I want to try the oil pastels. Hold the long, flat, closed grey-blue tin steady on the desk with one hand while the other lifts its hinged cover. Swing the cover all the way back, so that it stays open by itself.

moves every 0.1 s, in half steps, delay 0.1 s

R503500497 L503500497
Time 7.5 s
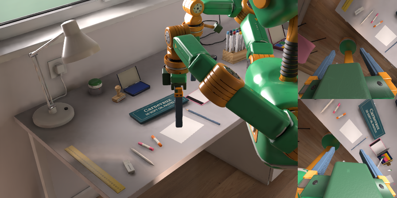C532 R529650534500600500503500600080e576602549 L511645462500600500503500600080e531595416

R503502497 L503502497
R501510499e500510500 L503512497e500512503
R501522499e499522499 L501522499e500524503
R503532497e499536499 L501532499e500536503
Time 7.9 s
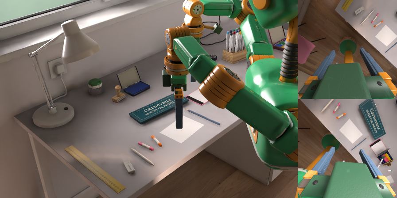C532 R529652534500600499503501600080e576604549 L511648462500600500503500600080e531597416

R503542497e499542501 L501542499e499542501
R501552499e500548503 L503552497e496546499
R501550499e500546503 L503552497e496546499
R503544497e499544501 L503546497e500544500
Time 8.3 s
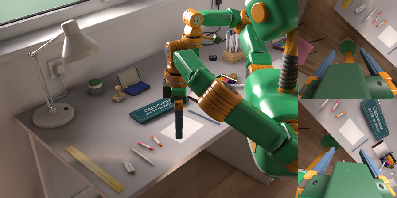C532 R529662534500600499503501600080e576614550 L511658462500600500503500600080e531606416

R503540497e500542500 L503540497e501542501
R501540499e500542500 L503540497e500544503
R501542499e499544501 L501542499e499544501
R501542499e499542501 L501542499e500542503
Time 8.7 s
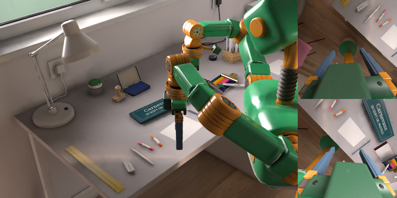C532 R529671534500600499503501600080e576623550 L511667462500600500503500600080e531615416

R501538499e500540500 L501540499e500540503
R503536497e499538499 L503538497e501540501
R503540497e500540500 L503540497e501542501
R501542499e500542500 L501542496e499544501
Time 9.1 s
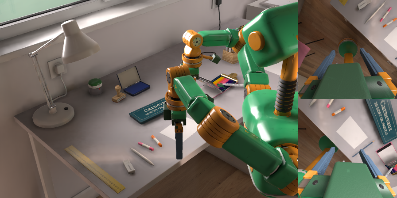C532 R529680534500600499503501600080e576631550 L511675462500600500503500600080e531623416

R501542499e500542500 L501542499e499544501
R501540499e500542500 L501540499e500542503
R503538497e500542500 L501538499e500542503
R503538497e500542500 L503540497e500542503
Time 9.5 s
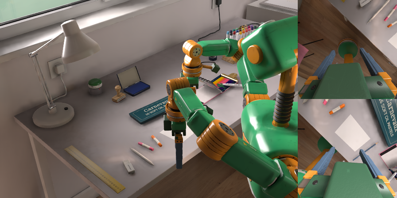C532 R529688534500600499503501600080e576640550 L511684462500600500503500600080e531632416

R501540499e499542499 L503542497e500542503
R501544499e500544500 L501544499e500544503
R501540499e499542499 L501540499e500542503
R501530499e500536497 L501532499e503540503
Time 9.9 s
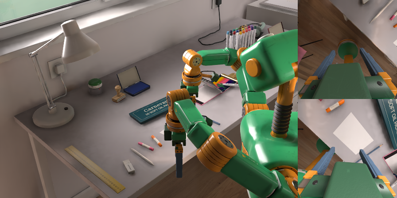C532 R529697534500600499503501600080e576649550 L511693462500600500503500600080e531641416

R501518499e499524496 L503520497e503528503
R503508497 L503508497e500514503
Le500504503
hold
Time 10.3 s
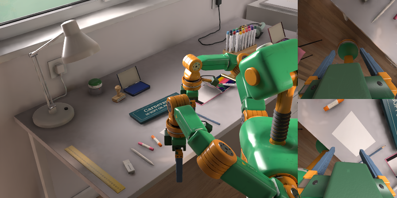C532 R529699534500600499503501600080e576652549 L511695462500600500503500600080e532645416

hold
hold
R489496508506494503500 L498496513510498502500
R473490518511488506500 L494490528520494503500
R459486526515484507500 L491484542528490503500
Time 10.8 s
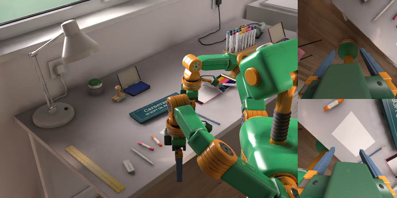C532 R527699536498600502500498600080e575650548 L511694464500600504502496600080e531645416

R449484533518480510500 L489480552534488503500
R444482537521478510500 L488480556537488503500
R444482537521478510500 L486480555537488503500
R443482536521478510500 L488480554538488505500
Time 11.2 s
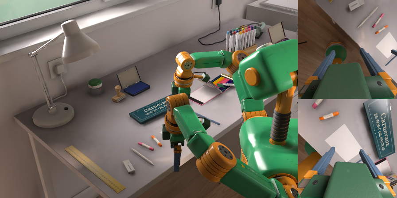C532 R516695543492599514486485598080e569646545 L508691475496596527494473596080e530646413

R444484534521478513500 L488482554538488505500
R444484534521478513500 L489482552538490505500e495506477
R446486536521476513500 L488484551538490505500
R444488534522476512500 L489486549540488503500
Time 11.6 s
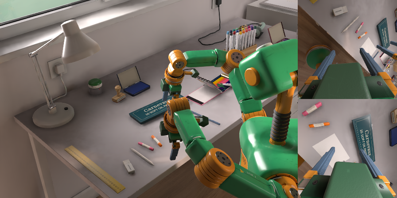C532 R505692550483595525473471592080e564644542 L505687486490586550488449585080e529647409

R446488533522478512500 L489488549540488503500
R446488533522478512500 L489490546538488505500
R446490533521476513500 L489492546538488505500
R446492533521476513500 L491496545538488505500
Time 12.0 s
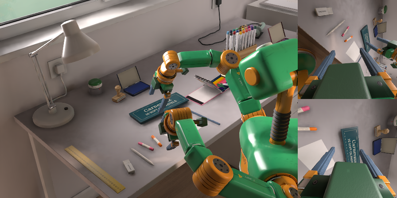C532 R493690558471589536461455581080e560645541 L502685497482569570483428567080e528650406

R449494530520478512500 L491498545538488505500e500500500
R456498526518482510500 L494500537532490505500e507490507
R464500521515484510500 L497502528528492503500
R470500518514486509500 L498506524524494502500e501496516
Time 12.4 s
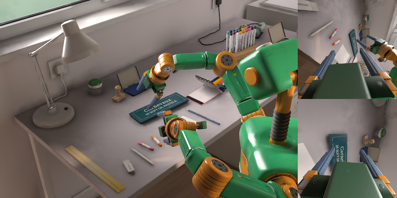C532 R483690564460582542454443568080e558647541 L499685505473549583481413546080e529648408

R466502519514484509500 L502510528524496502500e470550507
R460506522517482509500 L501510533528494503500e448610501
R459510523517482509500 L492506532534488503500e452642508
R461512523517482509500 L490508530534488503500e470646515
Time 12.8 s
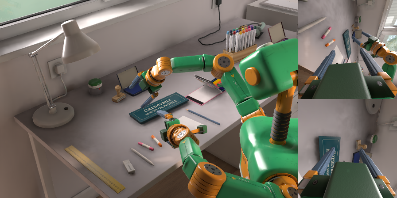C532 R475691569451575545450434556080e555649542 L499687512469533589481406528080e521666409

R469512519515482510500 L493510524531490503500
R479512512513486507500 L493510515524490502500
R486508505508492506500 L497508508516494502500
L499504501
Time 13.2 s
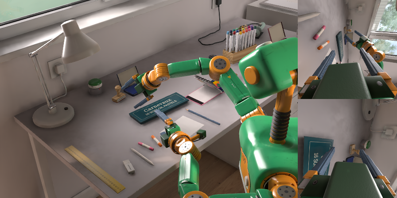C532 R469694573443568546448427543080e554651543 L498690517462516591481402509080e520686412

R499500499501498501500
hold
hold
hold
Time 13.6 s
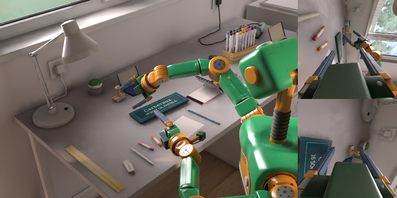C532 R468694573442567546448426542080e554651543 L497690518462514592482402508080e521687412

R503498497
L504500499
R506496497 L506500497
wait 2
R501500499 L500498497
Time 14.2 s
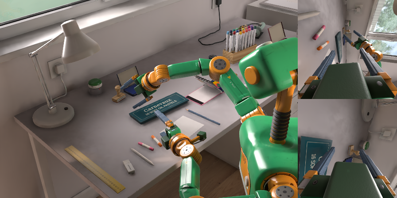C532 R468693573442567546448426542080e555651543 L498690517462514592482402508080e521687412

R500500500
R493500513
R484502529
R482514534
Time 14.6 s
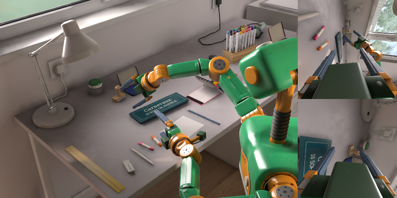C532 R467694575442567546448426542080e552652543 L498690517462514592482402508080e521687412

R487528527
R494530514
R500526503
R510514490
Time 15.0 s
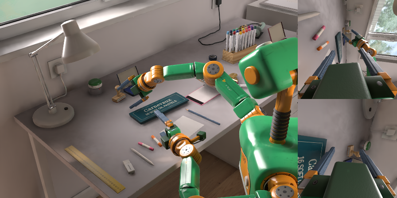C532 R464699580442567546448426542080e550656543 L498690517462514591482402508080e521687412

R517504478
R525498471
R526498466
R529500464
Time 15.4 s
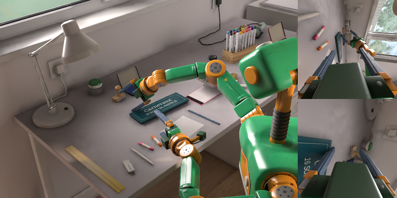C532 R467700576441566547448425541079e554653544 L498690517462514592482402508080e521687412

R529502464
R529502464
R527502465
R527502465
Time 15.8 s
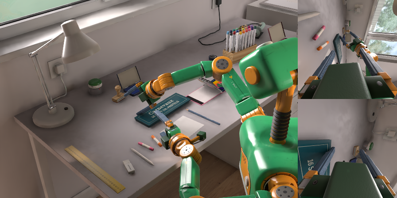C532 R473700569441566547448425541080e559652546 L498690517462514592482402508080e521687412

R527502465
R525502471
R519500479
R517486492499498499500
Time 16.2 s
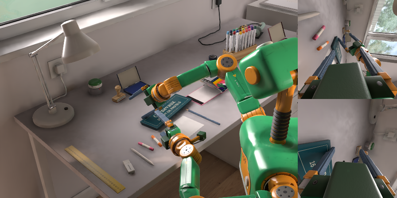C532 R478700562442566547448425541080e562651546 L498690517462514592482402508080e521687412

R523468503
R545460515500496500500
R566464517500496500500
R562478512500496500500 L501500504
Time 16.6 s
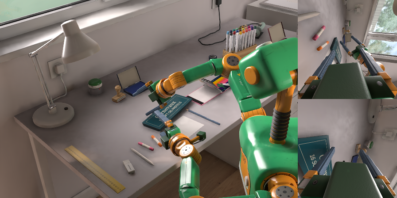C532 R485694564441567545447426541080e572655551 L498690517462514592482402508080e521687412

R547488508 L498500510e503516514
R537496509501500499500e520560517 L497502511e503516517
R534496506501500499500e510574519 L496500510
R532494502503498500500e514540509 L500500511
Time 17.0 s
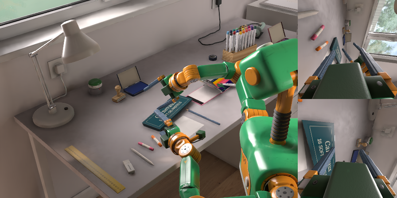C532 R494692566439567543446426540080e577668555 L497690520462514592482402508080e521689415

R548496504504496499500e557474492 L495502524e505512531
R573502510503496497500 L489502541e512518550
R586508514499496499500 L486502549e516516560
R582514513497496497500 L489504549e516506557
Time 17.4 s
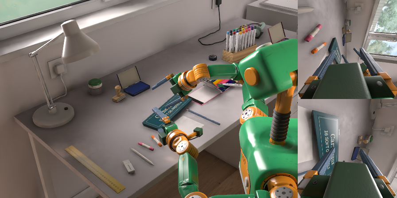C532 R505692567438566542445425537080e595661550 L495691527463514592482402508080e523691424

R562518510497496497500 L491504539e513496545
R541522505 L492502530e511492534
R523516500 L496500515e507494521
L499500504e504498510
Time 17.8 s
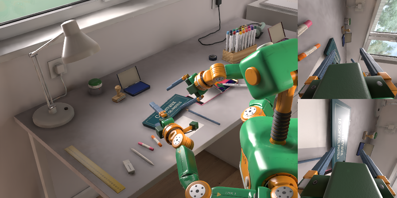C532 R517696569437567540444425537080e605661545 L493692535463514592482402508080e525690431

R504500499 Le501498504
hold
hold
R501502499 L501502499
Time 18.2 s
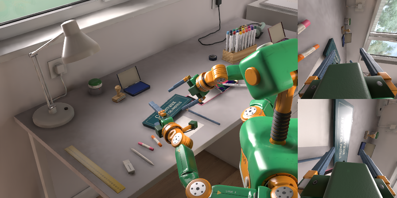C532 R517696569437567540444426537080e605660545 L493692535462514592482402508080e525690431

R499514499500502500500 L494516500500498500500
R496526501501504501500 L490530501500496500500
R496528501501504501500 L490534501501496499500
R499524501500504500500 L493528501
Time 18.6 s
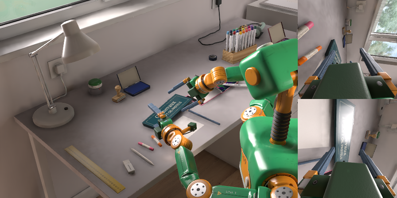C532 R517700570438567541445425537080e604661546 L491696536461514591482402507080e527693432

R501518499 L500518503500498500500
R501512496 L506508503
R503506497
L503500500
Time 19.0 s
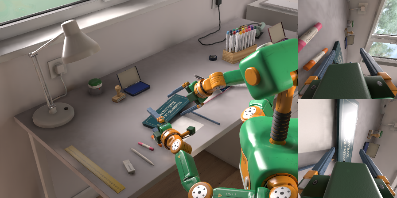C532 R516703570439566542445425538079e604661546 L491699537460514591482402507080e528695433

hold
hold
R499502501
R494498503 L501498496
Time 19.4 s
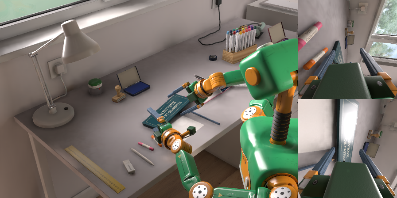C532 R516703570439567542445425538079e604661546 L491700537460514591481402507080e528695434

R490498507 L500500497
R489498508
R493496504
R497492500
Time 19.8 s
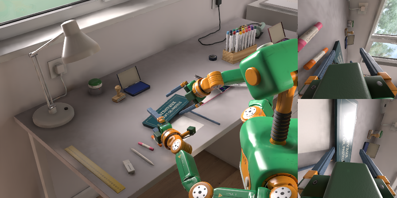C532 R514703571439567542445426538080e602662548 L491700537460514591481402507080e528695433

R499480501
R499470501
R496466501 L503494497
R494466503 L501490499
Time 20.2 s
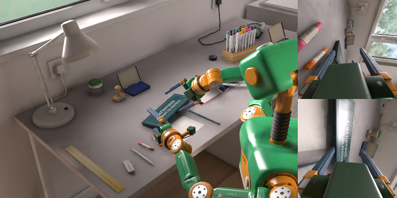C532 R514699572439567542445426538080e601661548 L491700537460514591481402507080e528695433

R496478501 L501490501
L504490504
R500500500 L510494507
R499504501 L515498507
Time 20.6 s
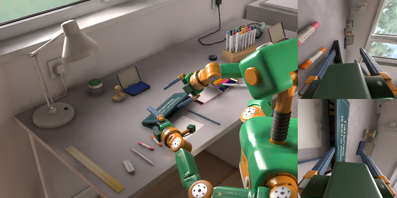C532 R513695572439567542445426538080e600661548 L491698537460514591481402507080e528694435

R497504503 L513504504
R496504501 L507506502
R497502500 L503508497
L503508497
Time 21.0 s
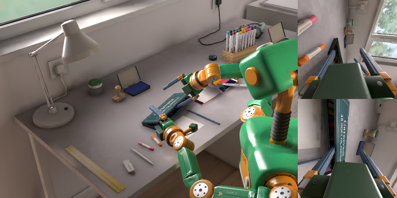C532 R512696573439567542445426538080e599661549 L493698539460514591482402507080e529696435

R500500500
hold
hold
hold
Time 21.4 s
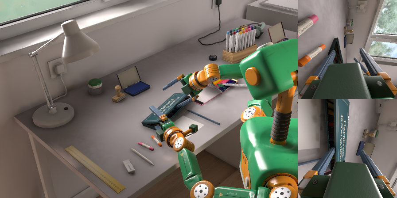C532 R512697573439567542445426538080e599661549 L493699539460513591482402506079e529696435

R496482501
R489468508
R479458515
R471456519
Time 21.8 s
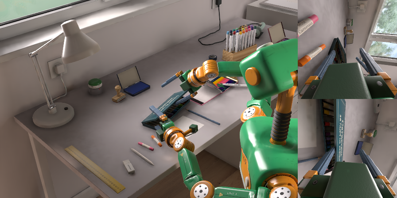C532 R509691575439567542445426538080e596661550 L493699539460513591482402506079e529696435

R464458523
R460464525
R457474528503502503500
R457482530
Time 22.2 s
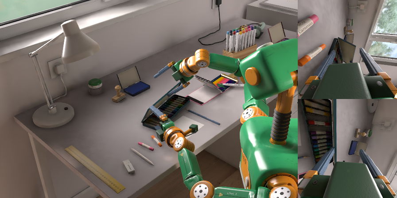C532 R501684580439568541444426538080e584665554 L493699539460513591482402506079e529696435

R458494532501502501500
R460500530
R463502525
R470504518
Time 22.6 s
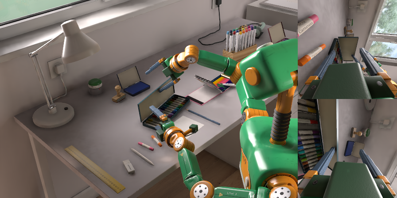C532 R493684586440568542444427539080e576661553 L493699539460513591482402506079e529696435

R479506512
R486504508
hold
hold
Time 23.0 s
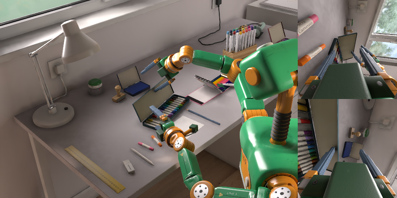C532 R490685588439567542445426539080e574659552 L493698539460513591482402506079e529696435

hold
R509494494
R519486488 L500504497
R529476478 L501488496
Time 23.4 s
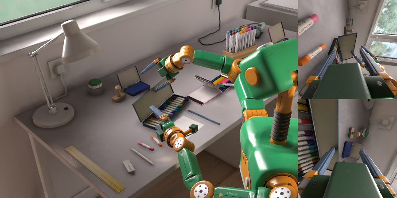C532 R492684587439567542445426538080e576660553 L493699539460513591482402506079e529696435

R536472474 L502472490
R540470470 L506454475e479472478
R541470471 L509448461e477474464
R540472472 L512456452e478482457
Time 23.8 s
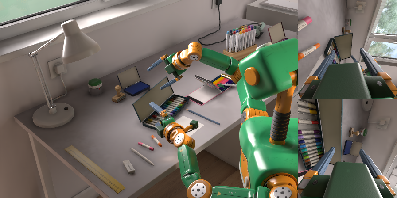C532 R499678582439567542445425538080e580663554 L494691534460514590481402507080e525691431

R536478477 L511468451
R527484482 L508480459
R520488486 L506486469
R513494493 L505494482
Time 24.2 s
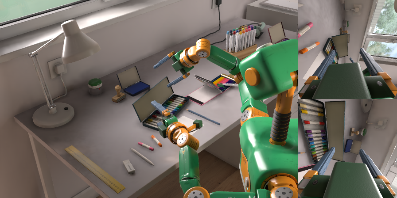C532 R505674578439567542445426538080e582664554 L495686526460514590481402507080e523690423

R507498496
hold
hold
hold
hold
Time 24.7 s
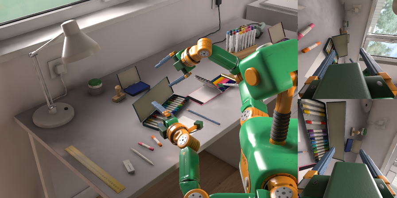C532 R505674578439567542445426539080e582664554 L495686525460514591481402507080e522690422

hold
hold
hold
R501498499501500501500
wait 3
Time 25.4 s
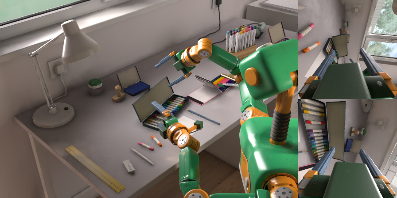C532 R505674578439567542445425538080e582665554 L495686525460514591481402507080e522690422

hold
hold
hold
hold
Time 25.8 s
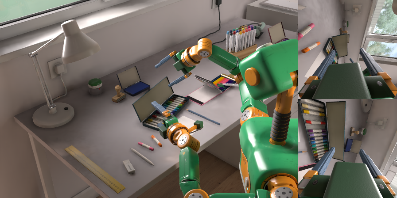C532 R505674578439567542445426538080e582665554 L495686525460514591481402507080e522690422

hold
hold
hold
hold
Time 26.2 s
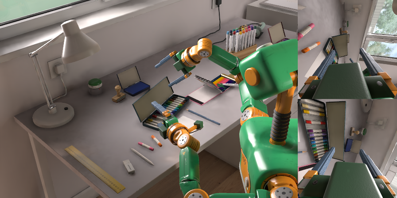C532 R505674578439567542445426538080e582665554 L495686525460514591481402507080e522690422

done
